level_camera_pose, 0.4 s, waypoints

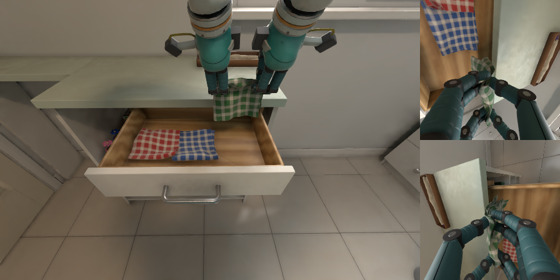R 117 159 360, -1 85 53, -1 53 -85, 0, tips 0 -7 143, 12 9 146, -12 9 145. L 23 162 360, 14 85 51, 2 -52 86, 0, tips 0 4 141, 12 -7 144, -12 -9 145. Base. Head 0 44. Camera 1046, 0 69 72, 100 0 0
R529540340499585553499553415000t500500500i500500500m500500500 L506540340514585551502448586000t500500500i500500500m500500500 B500500500 E500500

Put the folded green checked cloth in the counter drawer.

R531561347500578562499562422000t500518490i500482492m500484492 L507562348515579560502439579000t500485491i500515493m500517492
